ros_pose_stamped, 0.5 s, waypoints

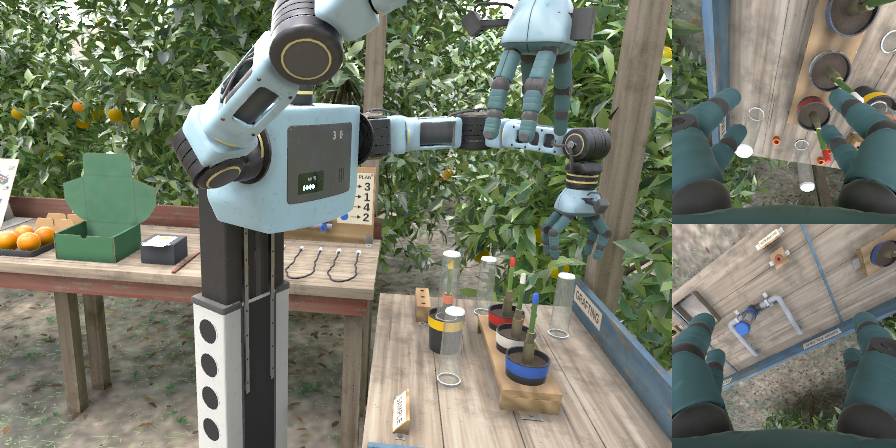R 557 -174 555, 0 0 -100, 0 100 0, 112, tips 19 -66 131, 19 66 131, -19 66 131, -19 -66 131. L 521 342 275, 2 0 -100, -76 -65 -1, 73, tips 18 45 131, 19 -44 131, -19 -44 131, -19 44 131. Base. Camera 744 -789 592, -58 78 -25, 80 60 3
right_pose: {position: {x: 0.5573, y: -0.1737, z: 0.5554}, orientation: {x: 0.000, y: -1.000, z: 0.000, w: 0.001}}
right_gripper: {position: 0.1117}
right_thumb: {thumb_x: 0.0186, thumb_y: -0.0659, thumb_z: 0.1311}
right_index: {index_x: 0.0186, index_y: 0.0657, index_z: 0.1312}
right_middle: {middle_x: -0.0186, middle_y: 0.0657, middle_z: 0.1312}
right_ring: {ring_x: -0.0186, ring_y: -0.0657, ring_z: 0.1312}
left_pose: {position: {x: 0.5207, y: 0.3419, z: 0.2751}, orientation: {x: -0.909, y: 0.416, z: -0.008, w: 0.002}}
left_gripper: {position: 0.0731}
left_thumb: {thumb_x: 0.0185, thumb_y: 0.0453, thumb_z: 0.1310}
left_index: {index_x: 0.0186, index_y: -0.0440, index_z: 0.1311}
left_middle: {middle_x: -0.0186, middle_y: -0.0438, middle_z: 0.1311}
left_ring: {ring_x: -0.0186, ring_y: 0.0436, ring_z: 0.1314}
base: {forward: 0.0000, left: 0.0000, turn_left: 0.000}

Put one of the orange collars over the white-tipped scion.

right_pose: {position: {x: 0.5569, y: -0.1729, z: 0.5553}, orientation: {x: 0.000, y: -1.000, z: 0.001, w: 0.001}}
left_pose: {position: {x: 0.3400, y: 0.4276, z: 0.2484}, orientation: {x: -0.992, y: 0.125, z: -0.019, w: -0.004}}
left_gripper: {position: 0.0771}
left_thumb: {thumb_x: 0.0185, thumb_y: 0.0466, thumb_z: 0.1308}
left_index: {index_x: 0.0186, index_y: -0.0466, index_z: 0.1309}
left_middle: {middle_x: -0.0186, middle_y: -0.0464, middle_z: 0.1308}
left_ring: {ring_x: -0.0186, ring_y: 0.0459, ring_z: 0.1311}
base: {forward: -0.0001, left: 0.0000, turn_left: 0.000}
